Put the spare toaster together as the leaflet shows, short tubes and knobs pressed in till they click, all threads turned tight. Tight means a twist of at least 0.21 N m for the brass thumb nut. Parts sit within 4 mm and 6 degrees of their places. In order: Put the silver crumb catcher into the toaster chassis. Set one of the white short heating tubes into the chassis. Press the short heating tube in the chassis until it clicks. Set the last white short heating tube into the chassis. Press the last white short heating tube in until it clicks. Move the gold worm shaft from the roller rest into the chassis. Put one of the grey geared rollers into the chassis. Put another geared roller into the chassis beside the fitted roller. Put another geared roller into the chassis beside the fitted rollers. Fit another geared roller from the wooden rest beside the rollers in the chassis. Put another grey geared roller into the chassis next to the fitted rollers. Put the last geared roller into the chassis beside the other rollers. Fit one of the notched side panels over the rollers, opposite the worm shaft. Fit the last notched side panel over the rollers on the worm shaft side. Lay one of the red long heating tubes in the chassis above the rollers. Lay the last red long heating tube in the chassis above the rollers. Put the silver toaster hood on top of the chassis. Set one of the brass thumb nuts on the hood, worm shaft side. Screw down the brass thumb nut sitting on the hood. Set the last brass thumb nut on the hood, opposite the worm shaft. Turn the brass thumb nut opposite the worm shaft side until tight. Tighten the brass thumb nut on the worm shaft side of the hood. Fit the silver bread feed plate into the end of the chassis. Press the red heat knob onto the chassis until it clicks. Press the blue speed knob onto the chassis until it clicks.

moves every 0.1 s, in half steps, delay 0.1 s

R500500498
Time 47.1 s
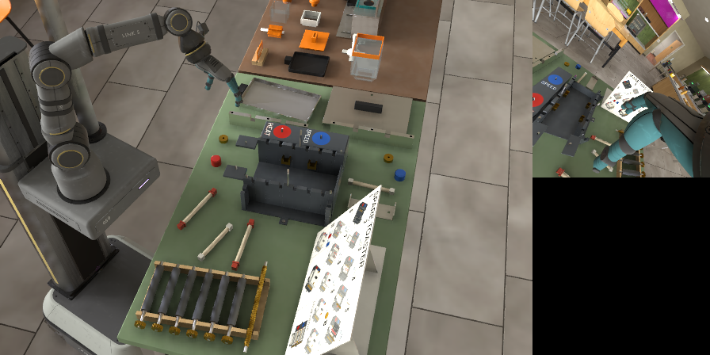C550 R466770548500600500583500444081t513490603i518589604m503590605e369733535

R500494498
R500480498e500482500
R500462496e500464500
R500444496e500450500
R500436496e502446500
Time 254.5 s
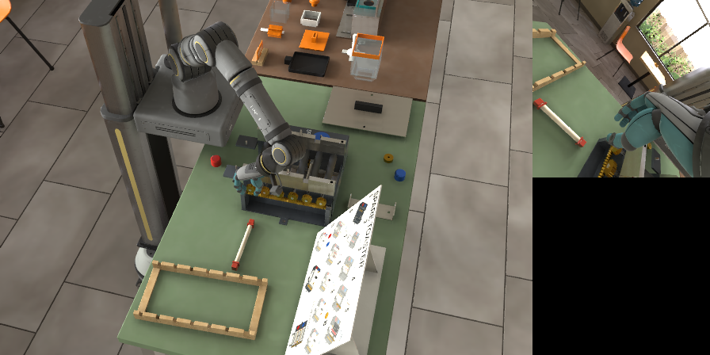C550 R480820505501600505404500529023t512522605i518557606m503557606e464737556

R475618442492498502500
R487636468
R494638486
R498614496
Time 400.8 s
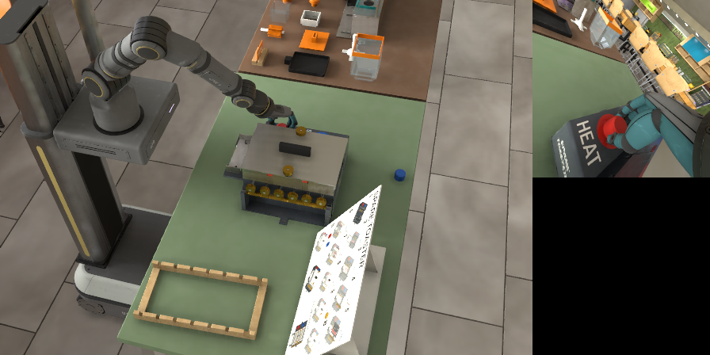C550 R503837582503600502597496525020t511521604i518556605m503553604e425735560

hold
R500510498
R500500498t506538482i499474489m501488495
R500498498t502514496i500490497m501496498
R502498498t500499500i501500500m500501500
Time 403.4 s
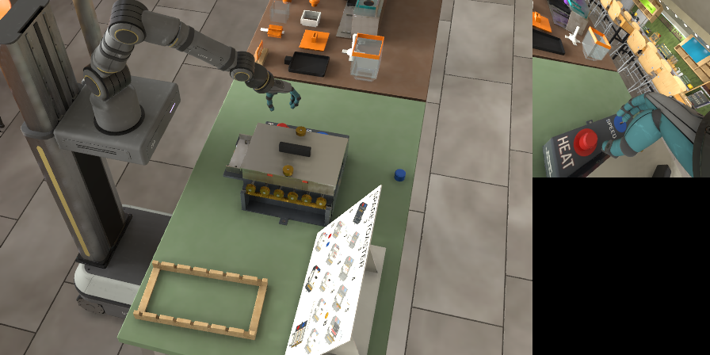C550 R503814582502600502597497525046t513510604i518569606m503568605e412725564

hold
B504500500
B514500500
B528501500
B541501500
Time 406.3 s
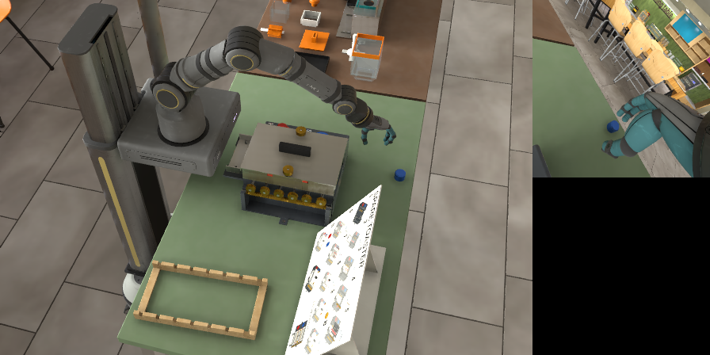C550 R575837562500600502600500504046t513510604i518569606m503568605e485745556

R591592464496524500500
R573572471498518500500
R552552481500514500500
R530530489500508498500
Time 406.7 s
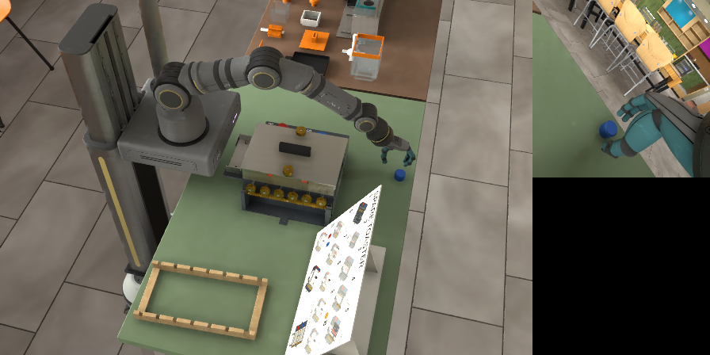C550 R587849557499600500600501494046t513510604i518569606m503568605e493759560

hold
hold
hold
hold
R502514492
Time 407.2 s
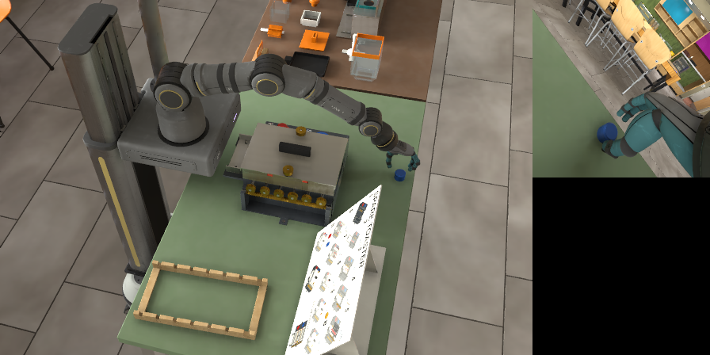C550 R590852556500600500600500492046t513510604i518569606m503568605e495766561

R504530488
R504542488
R502544492
R500532494
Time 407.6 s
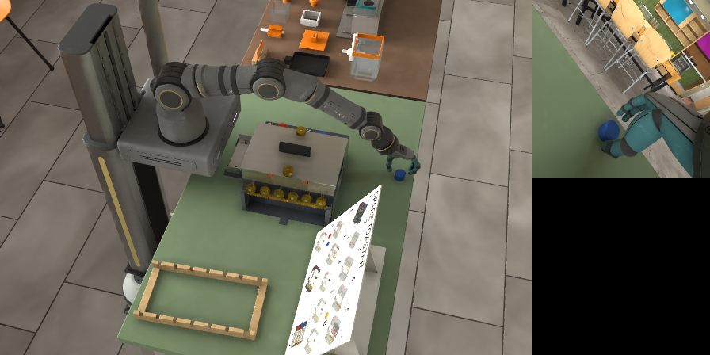C550 R590856555500600500600500491046t513510604i518569606m503568605e496771560

hold
hold
Rt500503500i500497500m500498500
Rt500505500i500495500m500495500
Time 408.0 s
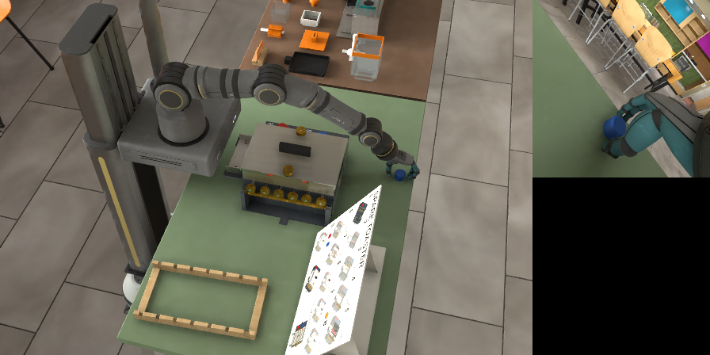C550 R590860554500600500600500492046t513510604i518569606m503568605e496773559

Rt500505500
R500498500t500505500i500495500m500496500
Rt500504500i500494500m500496500
Rt500504500i500494500m500496500
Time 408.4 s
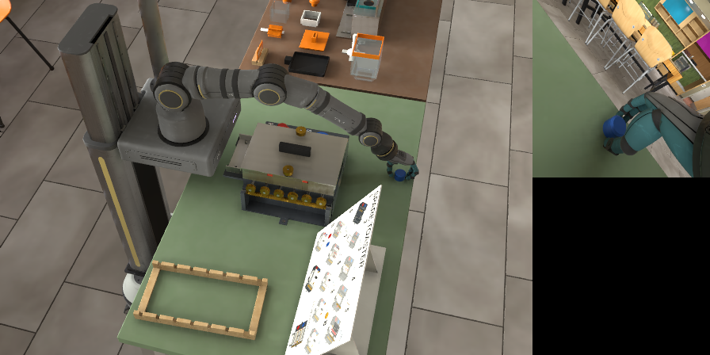C550 R590860554500600500600500491036t513515604i518564606m503563605e496773559

Rt500504500i500494500m500496500
Ri500494499m500496500
Rt500499500i500499499m500496500
Rm500496500
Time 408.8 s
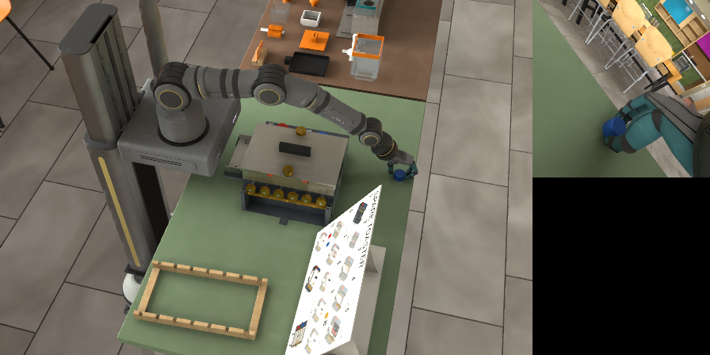C550 R591859554500600500600500491028t513517604i518558606m503559605e496773560

Rm500496500
Ri500501500m500496500
Rt500504500i500499500m501500500
Rt501511498i500495499m500499499
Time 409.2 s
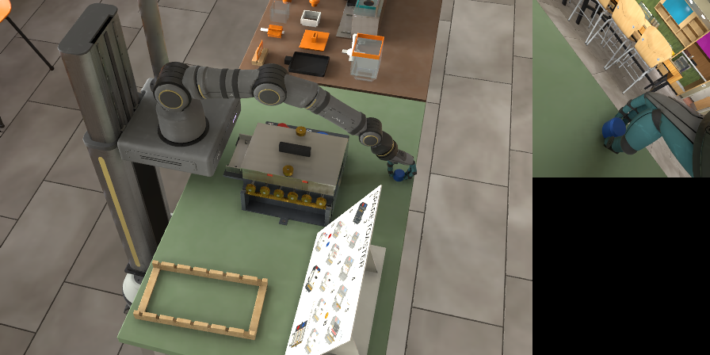C550 R591859554500600500600500491028t513515604i518558605m503555605e496773560

Rt501518496i499491498m500496498
Rt501518496i499490498m500494498
Rt500510498i500493498m500495498
hold
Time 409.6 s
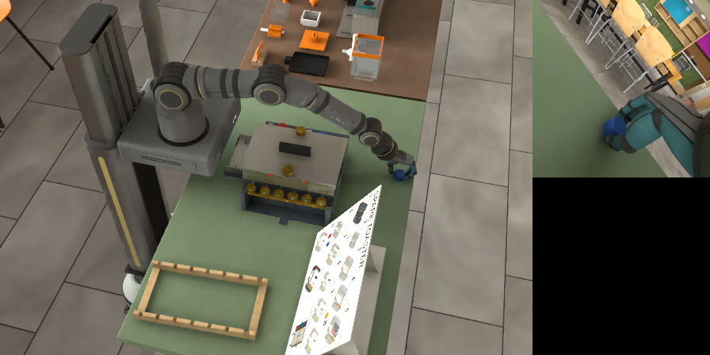C550 R591859554500600500600500491025t513519604i517557605m503556605e496773560

hold
Ri499494499
hold
hold
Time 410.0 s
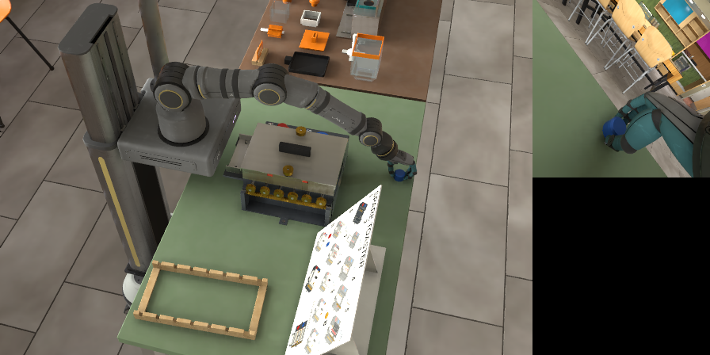C550 R591859554500600500600500491025t513519604i518557605m503555605e496773560

R498498498
hold
hold
hold
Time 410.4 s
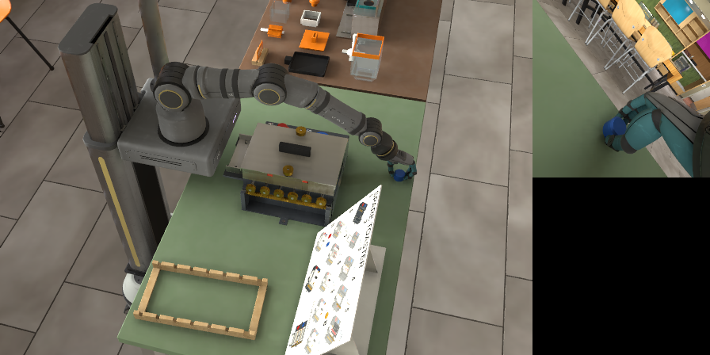C550 R590859554500600500600500491025t513519604i517557605m503555605e496773559

R498480500
R498456500
R500420500
R498390500
